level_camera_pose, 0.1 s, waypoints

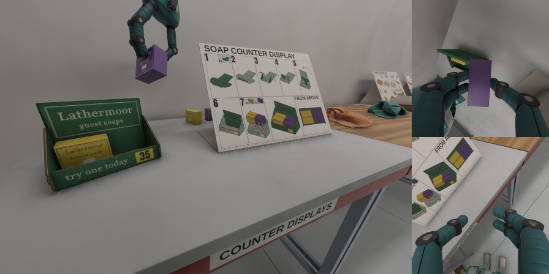R 323 24 151, 0 77 64, 85 33 -40, 42, tips 0 -30 146, 12 29 147, -12 29 147. L -128 -67 378, -25 93 -26, 58 36 73, 30, tips 0 22 145, 12 -24 147, -12 -25 146. Base. Head 32 21. Camera 156, 0 35 94, 100 0 0
R581506288500577564585533460042t500500500i500500500m500500500 L468483344475593474558536573030t500500500i500500500m500500500 B500500500 E500500

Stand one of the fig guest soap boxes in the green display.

R581506288501577564585533459042m500501501 L471483334469593480520527594015t500486494i500512497m500511497 B500500499 E497500
